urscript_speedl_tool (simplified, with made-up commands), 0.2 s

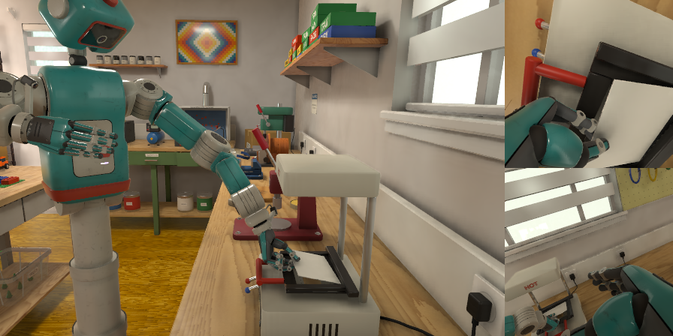R -233 62 515, 66 31 69, 73 -4 -68, 63, tips 10 -8 81, 14 69 82, 3 70 83, -8 70 80, -19 69 68. L 92 343 662, 89 34 -32, 37 -93 4, 4, tips 9 -22 82, 14 -35 83, 3 -35 81, -7 -28 38, -14 -27 35. Camera 459, 0 20 98, 100 -1 0

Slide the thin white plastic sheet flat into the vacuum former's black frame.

right: speedl(in_tool([0.000, 0.000, 0.000, 0.00, 0.00, 0.00]), a=5)
right: rq_move(0)
right: set_thumb([0.000, 0.000, 0.000])
right: set_index([0.000, 0.000, 0.000])
right: set_middle([0.000, 0.000, 0.000])
right: set_ring([0.000, 0.000, 0.000])
right: set_little([0.000, 0.000, 0.000])
left: speedl(in_tool([0.000, 0.002, 0.000, 0.00, 0.00, 0.00]), a=5)
left: rq_move(217)
left: set_thumb([0.000, 0.000, 0.000])
left: set_index([0.000, 0.000, 0.000])
left: set_middle([0.000, -0.010, 0.003])
left: set_ring([0.000, 0.000, 0.000])
left: set_little([0.000, 0.000, 0.000])
